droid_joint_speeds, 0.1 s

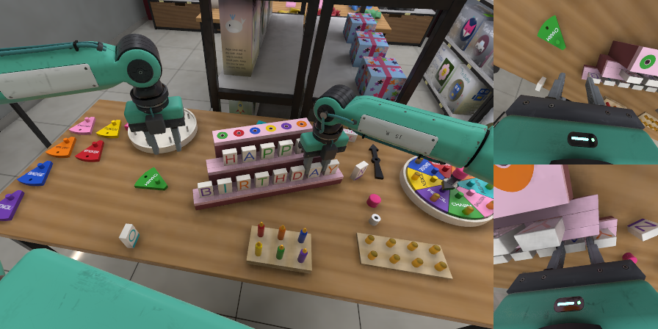R joints 85 18 -93 84 -95 84 -143, 622 -20 872, 0 0 -100, 51 -86 0, 42. L joints 108 69 -104 122 96 -89 83, 470 337 987, 0 1 -100, 50 -87 -1, 42. Torso joints 597. Base. Camera 131 26 1386, 64 21 -74, 31 -95 0

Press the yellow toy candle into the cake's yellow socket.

[0.11, 0.02, 0.07, 0.04, 0.09, 0.11, 0.01, 0.62, 0.00, 0.00, 0.00, 0.00, 0.00, 0.00, 0.00, 0.62, 0.000, 0.000, 0.000, 0.00]
